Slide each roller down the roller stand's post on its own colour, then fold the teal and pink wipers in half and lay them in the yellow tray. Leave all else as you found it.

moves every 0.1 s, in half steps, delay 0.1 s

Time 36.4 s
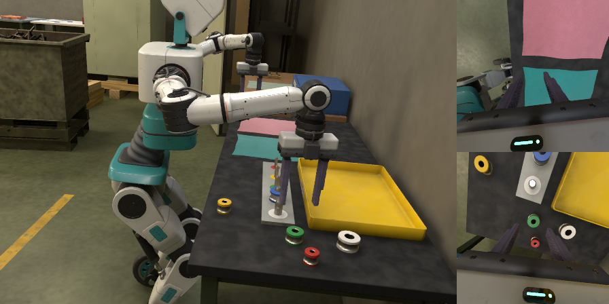C522 R547616466500600500600500508070e474564470 L525609672500600500600500508055e484553734

R500504500
R500526500
R502552501
R502570501
R502578501
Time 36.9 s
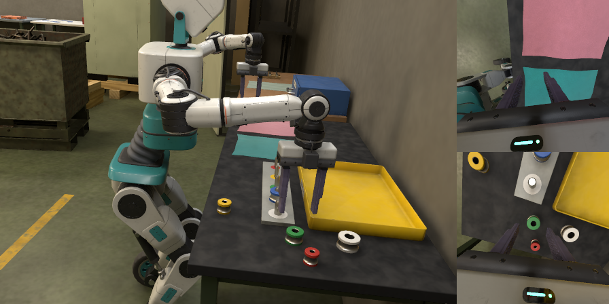C522 R547624467500600500600500508070e473565470 L525609672500600500600500508055e484553734

R502574501
R502562501
R500548500
R500534500
R500518500
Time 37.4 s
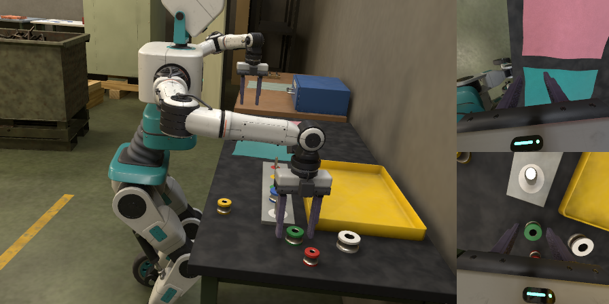C522 R547641467499600500600501508070e473567470 L525609672500600500600500508055e484553734

hold
R500500500
R500500500500502500460
R500500500500502500460
R500500500500500500460
R500500500500500500460
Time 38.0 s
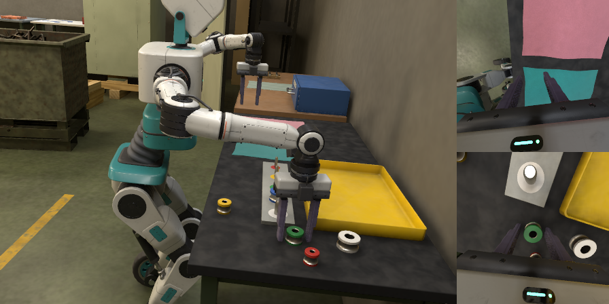C522 R547642467500600500600500507043e473567470 L525609672500600500600500508055e484553734

R498500499500500500460
R498500499500500500490
R498500499500500500490
R500500500500500500490
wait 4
R498472499
R498440499
R500414507
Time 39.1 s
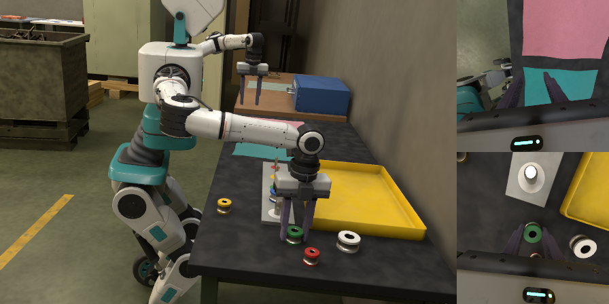C522 R547638466500600500600500507043e472567470 L525609672500600500600500508055e484553734

R499408522501498498500
R499424550
R496450578500500500500
R495476594
R495492601
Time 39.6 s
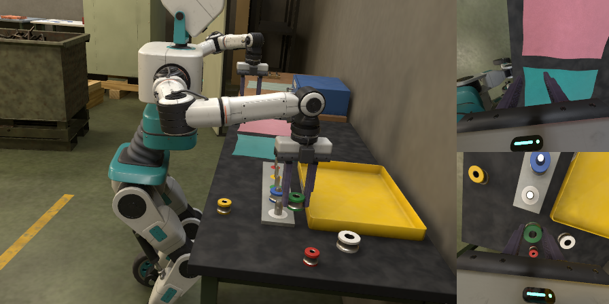C522 R547621477501600500600499508043e472565470 L525609672500600500600500508055e484553734

R495500604
R494500606
R494498606e532488510
R493500603e540486513
R493500603e543484516
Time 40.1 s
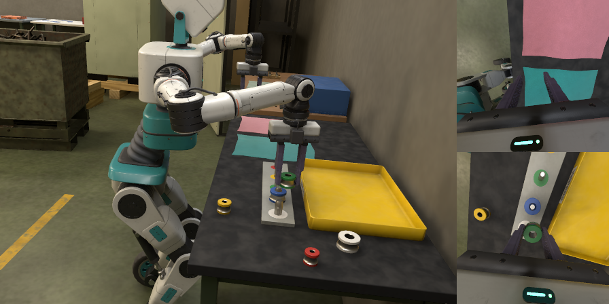C522 R545620507501600500600499508043e481563472 L525608672500600500600500508055e484553734

R495500601
R495504597
R495514587
R496524561
R498530530
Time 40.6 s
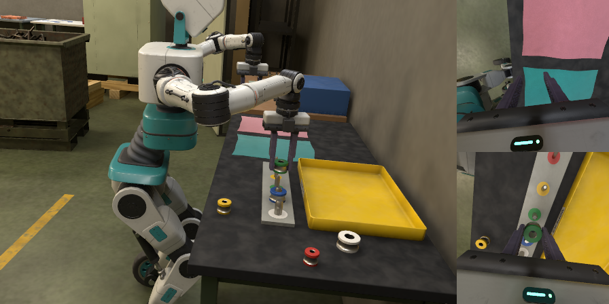C522 R543622533501600500600500508043e493561478 L525609672500600500600500508055e484554734

R499522512
hold
hold
hold
R501498498
R503500500
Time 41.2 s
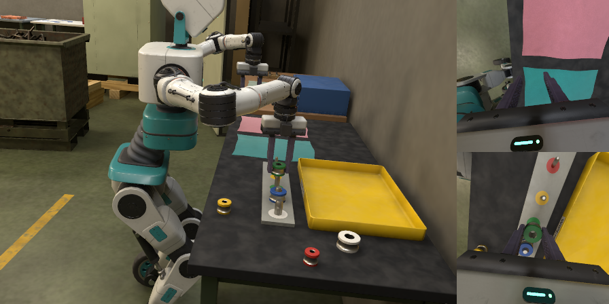C522 R543626535501600500600499508043e494562478 L525609672500600500600500508055e484554734

R503504500
R502508501
R500508500
R500508500
R500510500
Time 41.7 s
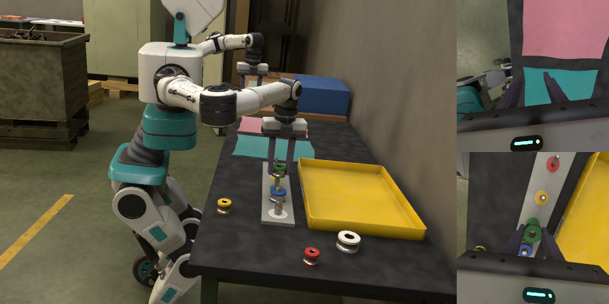C522 R544628535500600500600500508043e494562478 L525609672500600500600500508055e484554734

R500510500
R500510500
R500510500
R500508500
R500508500
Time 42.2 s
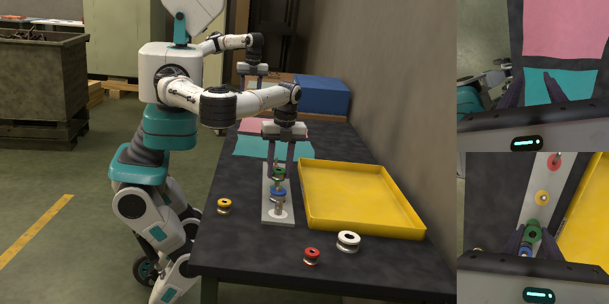C522 R544631535500600500600500508043e494563478 L525609672500600500600500508055e484554734

R500510500
R500510500
R500510500
R500508500
R500508500
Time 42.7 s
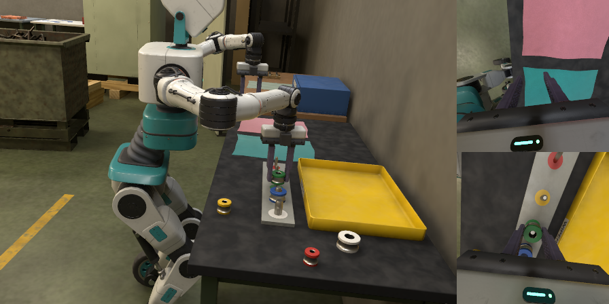C522 R544634535501600500600499508043e495564478 L525609672500600500600500508055e484554734

R500510500
R500510500
R500510500
R500510500
R500510500
